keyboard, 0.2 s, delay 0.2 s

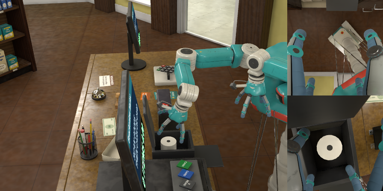R 81 963 1330, -31 94 15, 78 17 60, 92, tips 0 -66 123, 93 0 110, 0 40 123, -75 0 122. L 410 842 1290, 0 100 0, -72 0 70, 126, tips 0 73 123, 73 0 123, 0 -73 123, -73 0 123. Camera 1116, -2 51 86, 100 4 0

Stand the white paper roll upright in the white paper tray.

R> f21 w1 q1 j1 thumb 0 -1 0
